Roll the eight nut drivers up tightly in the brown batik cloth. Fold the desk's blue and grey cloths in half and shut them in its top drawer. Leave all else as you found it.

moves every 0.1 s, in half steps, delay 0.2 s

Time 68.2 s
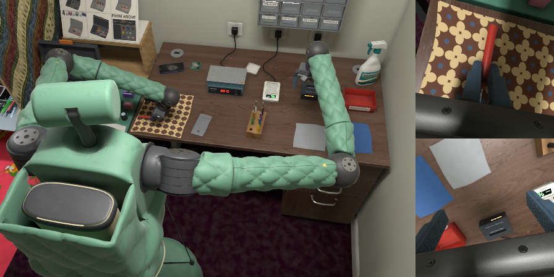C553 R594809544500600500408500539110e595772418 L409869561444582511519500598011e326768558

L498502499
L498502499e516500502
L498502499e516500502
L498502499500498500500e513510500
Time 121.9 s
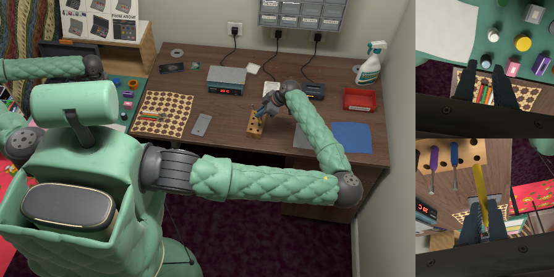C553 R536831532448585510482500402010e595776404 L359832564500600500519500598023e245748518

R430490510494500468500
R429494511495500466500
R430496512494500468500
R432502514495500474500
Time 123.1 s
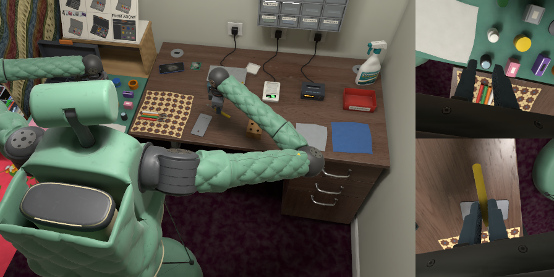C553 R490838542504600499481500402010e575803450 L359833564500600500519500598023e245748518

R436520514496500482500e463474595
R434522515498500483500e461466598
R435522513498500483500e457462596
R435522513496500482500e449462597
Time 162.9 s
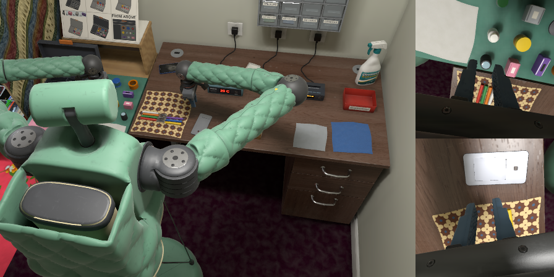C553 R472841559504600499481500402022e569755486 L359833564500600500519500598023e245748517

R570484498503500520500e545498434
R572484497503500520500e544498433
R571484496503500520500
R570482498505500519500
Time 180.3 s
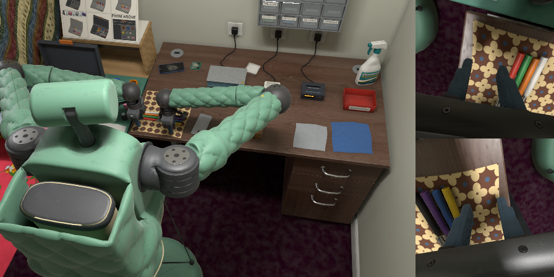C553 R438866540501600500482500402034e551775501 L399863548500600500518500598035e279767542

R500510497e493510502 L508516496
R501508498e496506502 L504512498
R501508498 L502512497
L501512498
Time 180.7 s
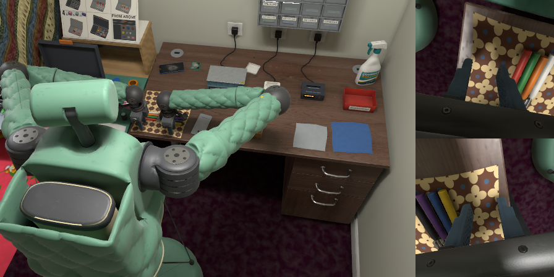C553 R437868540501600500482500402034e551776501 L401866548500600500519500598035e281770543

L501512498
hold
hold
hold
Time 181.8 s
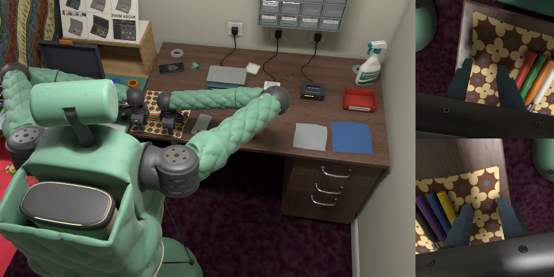C553 R438869540501600500482500402034e551776501 L401869548500600500519500598035e282771543

R498502499500500503500 L498500499
R498506499 L498504499
R500506500 L500506500
R500506500 L500506500
R500506500 L500504500
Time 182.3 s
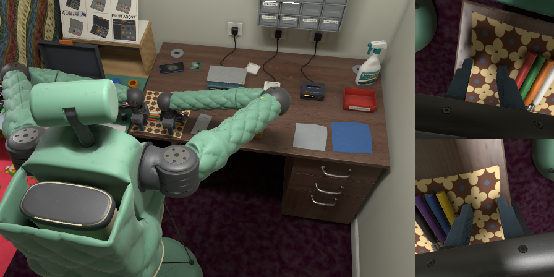C553 R437870540500600500482500402034e551777500 L401870548500600500518500598035e282772542

R500504497 L498504499502500501500
R500502497
hold
hold
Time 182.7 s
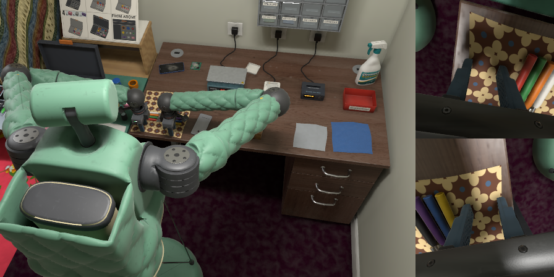C553 R437871540500600500482500402034e551778500 L400872548500600500518500598035e283773542

hold
L501498498
R501500498 L501500498
R501502498 L501502498
R501502498 L501502498
R498502499 L501502498
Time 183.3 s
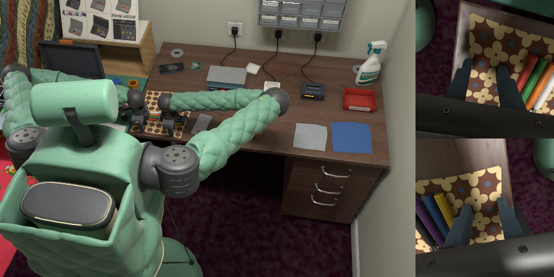C553 R437872540500600500482500402034e551778500 L401872548500600500518500598035e283773542

R500504497
R501504498
hold
hold
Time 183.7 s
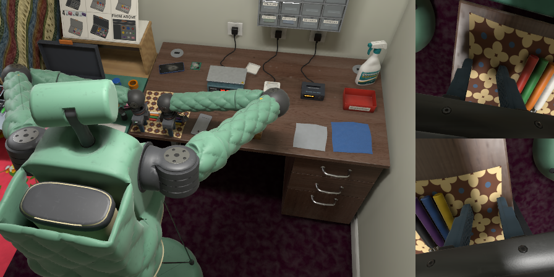C553 R437872540500600500482500402034e550779500 L401872548500600500518500598035e283773543

R501502498502500501490 L498502499500500500490
hold
hold
L501502498
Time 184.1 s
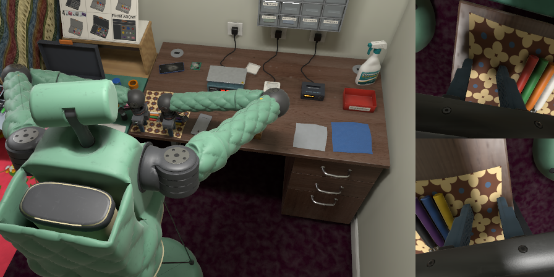C553 R437872540499600500482500402034e551779500 L401872548500600500519500598025e283773542

hold
hold
L501500498
R501500498
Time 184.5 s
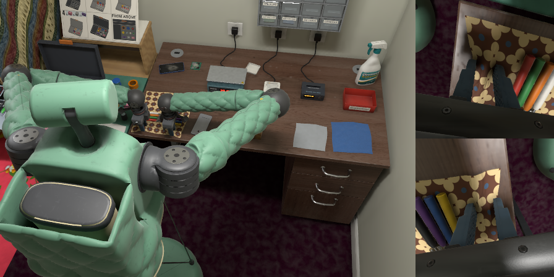C553 R437872540499600500482500402025e551779500 L401872548500600500519500598025e283773542

hold
hold
R501502498500500500490 L500500497501500498490
hold
L500502497
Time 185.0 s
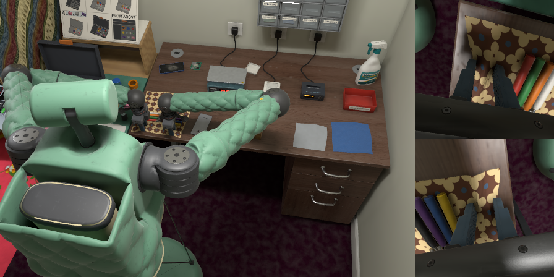C553 R437872540499600500482500402025e551779500 L401872548500600500519500598025e283773542

R501500498500500500497
R501502498 L500502500500500500497
hold
hold
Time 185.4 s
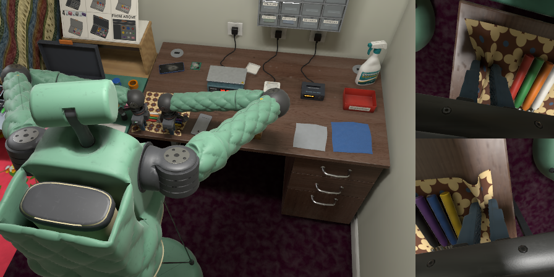C553 R437872540499600500482499402012e551779500 L401872548500600500519500598012e282773542

L498502499502500501500
hold
hold
R501502498501500498494 L501502498500500500494
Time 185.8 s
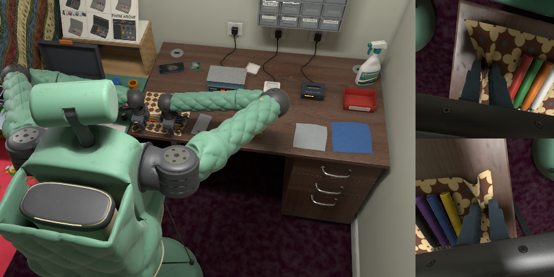C553 R437872540499600500482499402012e551779500 L401872548500600500519500598012e283773542

R501502498501500498494 L501500498500500500494
R501502498500500500494 L498502499500500500495
hold
R501502498500502500495
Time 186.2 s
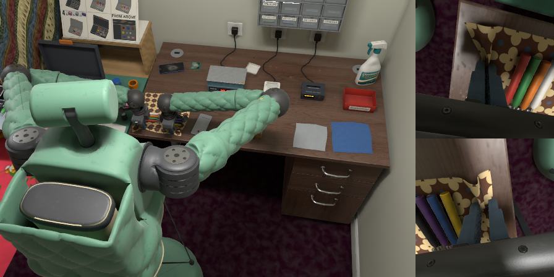C553 R437872540500600500482500402003e550779500 L401872548500600500519500598002e282773542

hold
hold
hold
hold
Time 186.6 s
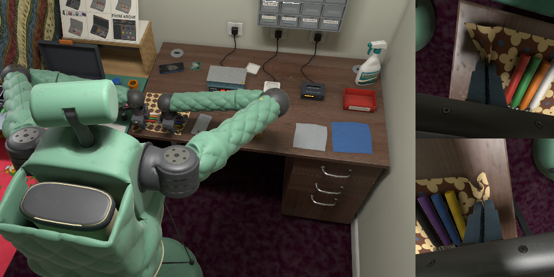C553 R437872540499600500481500402002e550779500 L401872548500600500519500598002e282773542

hold
hold
hold
hold
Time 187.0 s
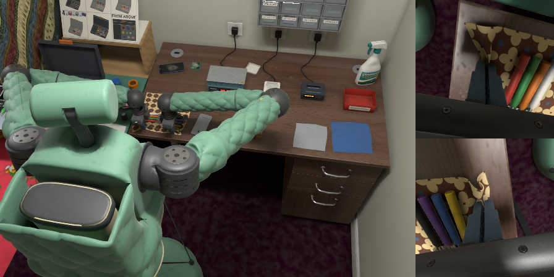C553 R437872540499600500481500402002e550779500 L401872548500600500519500598002e282773542

hold
hold
hold
hold
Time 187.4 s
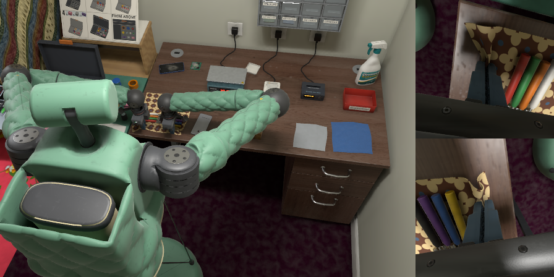C553 R437872540499600500481500402002e550779500 L401872548500600500519500598002e282773542

hold
hold
hold
hold
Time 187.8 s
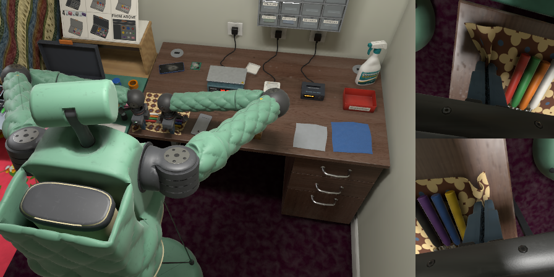C553 R437872540499600500481500402002e550779500 L401872548500600500519500598002e282773542

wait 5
R501504498
hold
R501502498
hold
hold
hold
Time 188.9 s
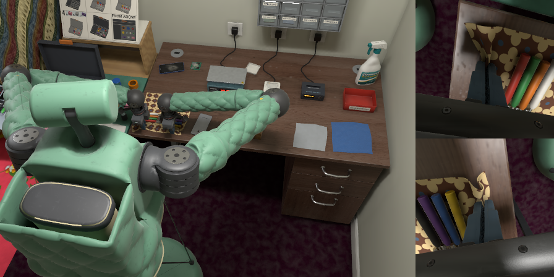C553 R437872540500600500481500402002e550779500 L401872548500600500518500598002e282773542

hold
hold
hold
hold
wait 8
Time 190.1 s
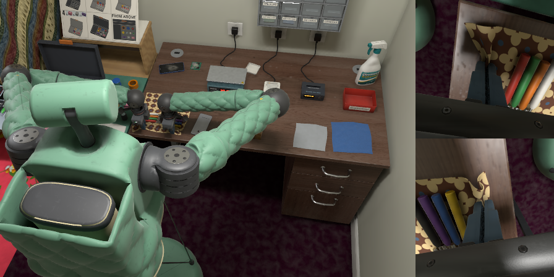C553 R437872540500600500481500402002e550779500 L401872548500600500519500598002e282773542

hold
hold
hold
hold
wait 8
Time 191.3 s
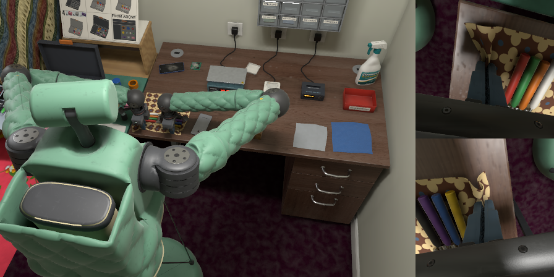C553 R437872540500600500481500402002e550779500 L401872548500600500518500598002e282773542

R501498498 L500496500
R503492500 L499490502500500503500
R503488500 L500486503
R503484500 L502484504
R503484502497498500500 L502484504497500500500
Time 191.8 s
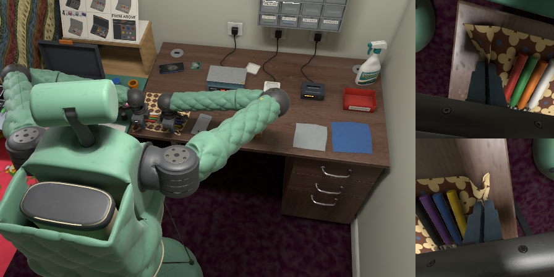C553 R437871541499600500481500402002e551778500 L401871549499600500518500598002e283773543

R502484504494498501500 L501484506493500502500
R502486507492500501500 L500486507490500503500
R503486510490500500500 L501486508490500503500
R504486511487500500500 L503488510488500503500
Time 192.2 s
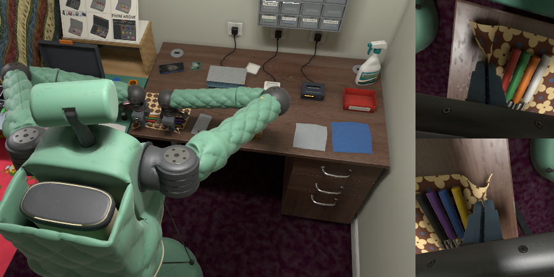C553 R438868542499600496482496402002e551777501 L401868551499600495519505598002e283771543

R504488511485500504500 L502488511485500504500
R504490511482500504500 L502488514483500502500
R504490511483500502500 L503490512482500504500
R505492514483500502500 L503492512482500504500
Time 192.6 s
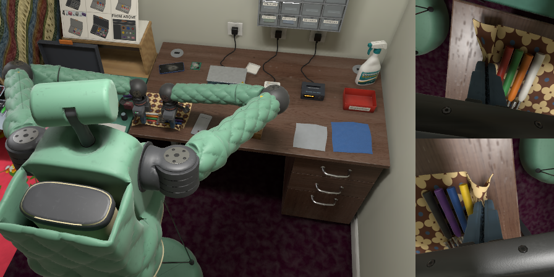C553 R438866545497599484482484403002e550776502 L402866554497599484518516597002e285770544

R503494512482500504500 L503494512484500505500e526502512
R502494511480500503500 L503494512482500504500e529506512
R504496511480500503500 L502496511479500504500e532510511
R503500510479500504500 L500500510479500504500
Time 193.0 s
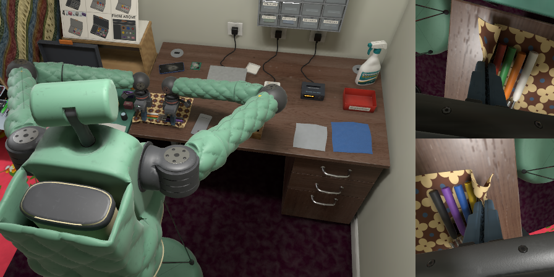C553 R439865548494595469483468407002e547777504 L402865557494595469518532593002e289770546

R503502510479500504500 L503500510479500504500
R503502510479500504500e472514517 L503500510479500504500
R504500508480500503500 L501500508482500504500
R504498505 L501500506488500503500
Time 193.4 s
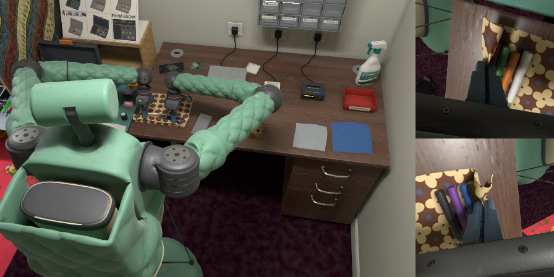C553 R439866551491589456484455412002e544779506 L403865560491589455517545588002e294772548

R502498501497500500500
hold
L500496497
R501498496
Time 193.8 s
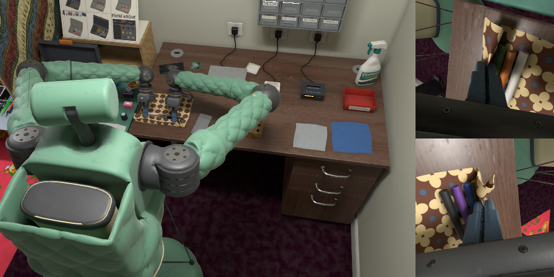C553 R439866552490587452484451414002e542779507 L403865560490586450516550585002e296774548

hold
R501498498
hold
R502498501496500499500 L500498500499500502500
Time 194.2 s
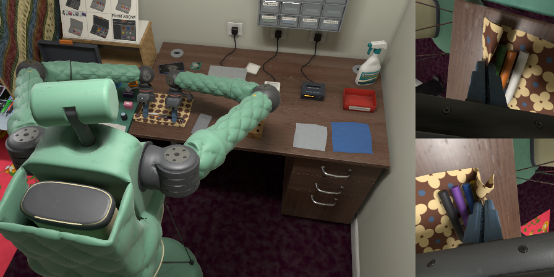C553 R439866552490587452484451414002e542780507 L403865560490586451516550585002e296774548

R502496504492500501500 L499496504493500502500
R502496507488500503500 L501496508489500502500
R504498508486500502500 L504498508486500502500
R504498508486498502500 L502498507488500503500
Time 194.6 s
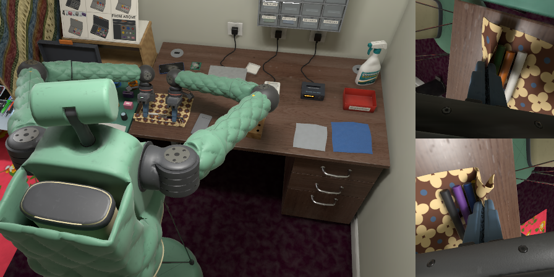C553 R440865553489584447485445418002e541781508 L403865562490584446515555582002e298775549

R504498508486498502500 L501496508488500503500
R502498507486500502500 L501496508488500503500
R502496507486500502500 L501498508488500503500
R504496508486500502500 L501498506486500502500
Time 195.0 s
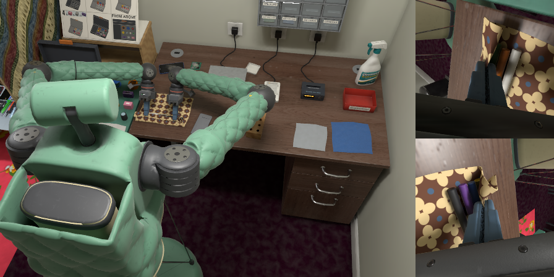C553 R440866555488577438486437424002e537783509 L404865564488578438514563577002e302777550

R504498508487500500500 L501496506486500502500
R502498507490500500500 L501498506490500503500
hold
hold
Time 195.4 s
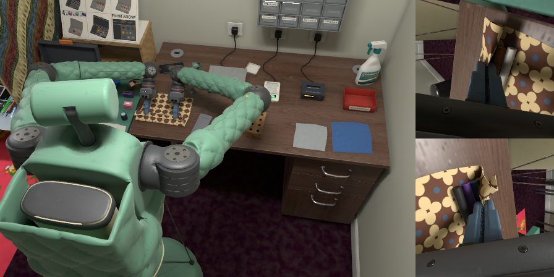C553 R440866558487571431487430430002e533785511 L404865566487571431513570570002e305779550

hold
hold
L500496500
hold
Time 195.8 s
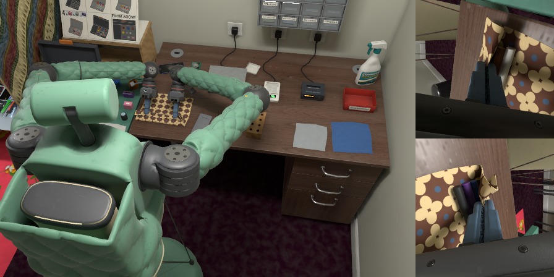C553 R440865557487571431487429430002e533785511 L404865566487571431513570570002e305779550

hold
hold
hold
hold
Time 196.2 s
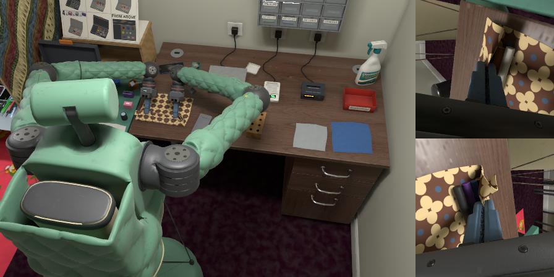C553 R440866558487571431487429430002e533785511 L404865566487571431513570570002e305779550

hold
hold
hold
hold
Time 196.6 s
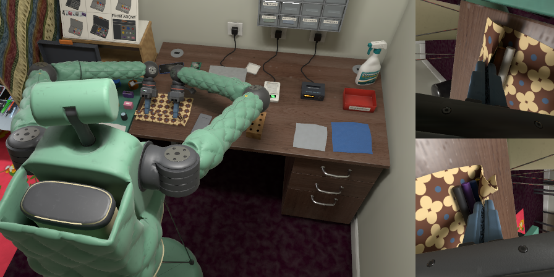C553 R440865558487571431487429430002e533785511 L404865566487571431513570570002e305779550

hold
hold
R502496497500500500512 L500496497500500500512
R502494497 L500494497e518502506
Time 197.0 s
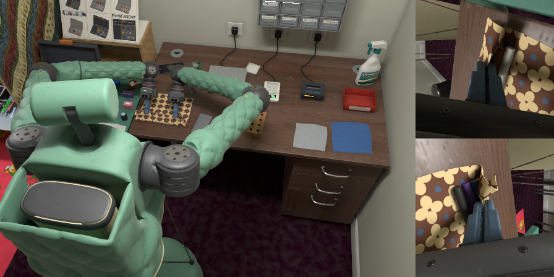C553 R440865558487571431487429430002e533785511 L404865566487571431513570570002e305779550

R501494498e487498510 L498492499
R500492500500498500500 L501492498500502500500
R502490504 L503492502
R502490507 L502492507
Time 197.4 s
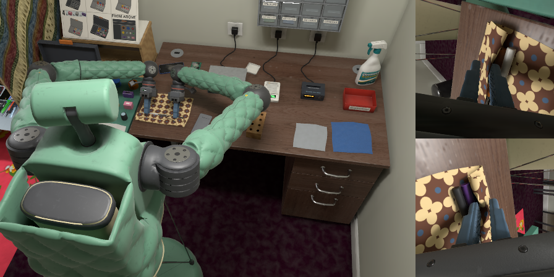C553 R441865558487571431487429430014e533784512 L404865566487571431513570570014e305778551

R501492508 L502490507
R503492510 L502490507
R503490510 L503490510
R503490510 L503492510
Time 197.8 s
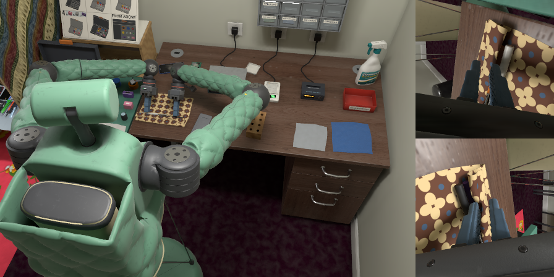C553 R441863560488571430487429430014e533783512 L404863568487571431514570570014e306777551

R502492507 L502492507
R502492507 L502490507
R503490510 L503490510
R503490510 L503490510
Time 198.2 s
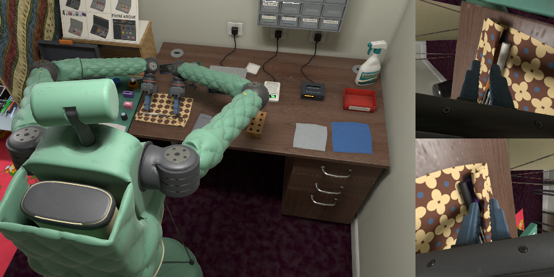C553 R442862562488571430487429430014e532782513 L405862570486571431514570570014e307777551

hold
R500496500
hold
hold
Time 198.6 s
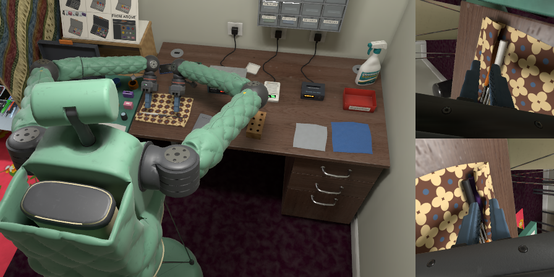C553 R442861564487571430487429430014e531782513 L405861572486571431514570570014e308777552

R499498492511500498493 L499498494511500498493
R498500489522500497500 L498500489524500495500e484486498
R500500487528500496500 L498500483529500495500e475482496
R498500486529500495500 L499500484528500496500e478486496
R498502486529500495500 L498502486526500495500
